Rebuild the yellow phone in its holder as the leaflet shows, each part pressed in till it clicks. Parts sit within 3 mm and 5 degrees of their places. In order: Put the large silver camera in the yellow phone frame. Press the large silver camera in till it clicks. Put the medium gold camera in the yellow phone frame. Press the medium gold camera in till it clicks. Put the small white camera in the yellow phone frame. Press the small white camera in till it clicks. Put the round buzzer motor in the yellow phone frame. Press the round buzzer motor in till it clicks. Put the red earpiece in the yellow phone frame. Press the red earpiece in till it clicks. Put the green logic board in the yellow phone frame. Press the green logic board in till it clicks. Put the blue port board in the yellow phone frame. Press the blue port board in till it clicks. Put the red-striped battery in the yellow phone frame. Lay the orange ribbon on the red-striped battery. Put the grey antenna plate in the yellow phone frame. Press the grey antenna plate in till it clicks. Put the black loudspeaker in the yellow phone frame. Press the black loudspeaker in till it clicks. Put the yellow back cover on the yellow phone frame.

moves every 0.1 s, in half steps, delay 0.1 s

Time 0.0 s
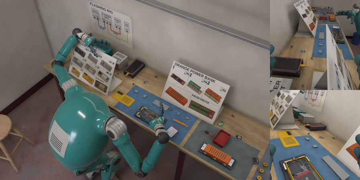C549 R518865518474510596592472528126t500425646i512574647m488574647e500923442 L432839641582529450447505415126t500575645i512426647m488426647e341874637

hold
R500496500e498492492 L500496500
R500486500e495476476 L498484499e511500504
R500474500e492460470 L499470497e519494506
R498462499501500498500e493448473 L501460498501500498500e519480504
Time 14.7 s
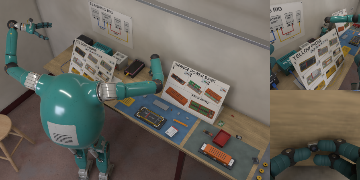C549 R534906631508598518414498551006t500485630i512512631m488505629e527841547 L340800646596529505504504400126t500575645i512426647m488426647e277838594

R489442494512494486500
R467432484519492474500
R442438471523490468500
R423456461526488465500
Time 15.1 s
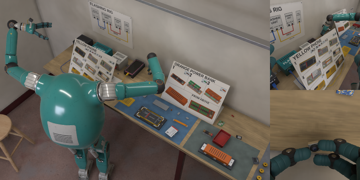C549 R529894629521593529412506547006t500485630i512512632m488505629e531834538 L340800646596529505504504400126t500575645i512426647m488426647e277838594

R412474457525488463500
R421482462520492470500
R441482473515494478500
R468488486
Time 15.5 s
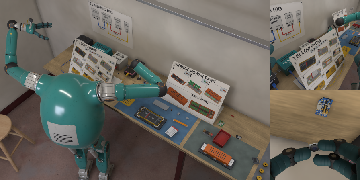C549 R513887621540579546412520543006t500486630i512512632m488505629e532835534 L340800646596529505504504400126t500575645i512426647m488426647e277838594

R489496496501500497500
hold
hold
hold
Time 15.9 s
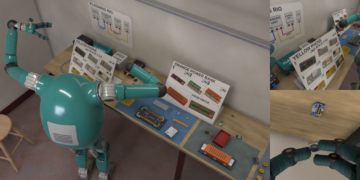C549 R510886620542577547412522543006t500486630i512512632m488505629e532836534 L340800646596529505504504400126t500575645i512426647m488426647e277838594

B500501494
B500502482
B499504467
B499505455
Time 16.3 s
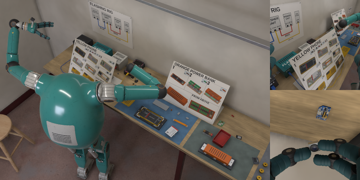C549 R514886614545577545415522547006t500486630i512512632m488505629e531836527 L346800649596529500499504400126t500575645i512426647m488426647e280838600

Ri500492496m500499500 B499506444
B499507436
B499509430
B499509428
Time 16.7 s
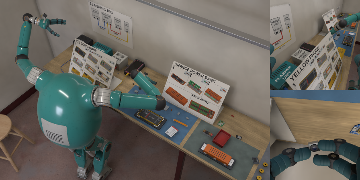C549 R525886593551577537424522561006t500485630i512512632m488504629e528836509 L364800655594529484482504402126t500575645i512426647m488426647e290838615

B499508428
B499508431
B499508436
B500507444
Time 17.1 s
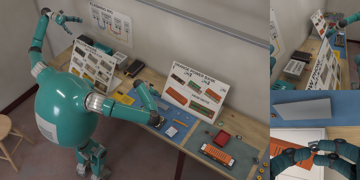C549 R534886560559577524440522577005t500485630i512512632m488504629e515835474 L392800659588529462459504409126t500575645i512426647m488426647e313838640

B500505454
B499503467
B499502481
hold
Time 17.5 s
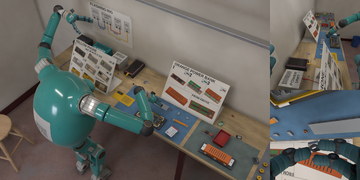C549 R535886545561577517449522583005t500485630i512512632m488504629e507835462 L405800659583529453450504414126t500575645i512426647m488426647e324838648

hold
hold
hold
R500500500
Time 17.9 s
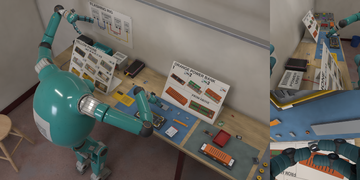C549 R535886545561577517449522583005t500485630i512512632m488504629e507836462 L405800659583529453450504414126t500575645i512426647m488426647e324838648

Rt500505498i500491495
hold
hold
R477506501497496512500
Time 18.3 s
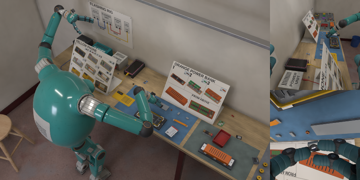C549 R535886545561577517449522583006t500485631i512512631m488504629e507836462 L405800659583529453450504414126t500575645i512426647m488426647e324838648

R452512503494492527500
R430514503490488539500
R417516504490484546500
R425518504492486543500
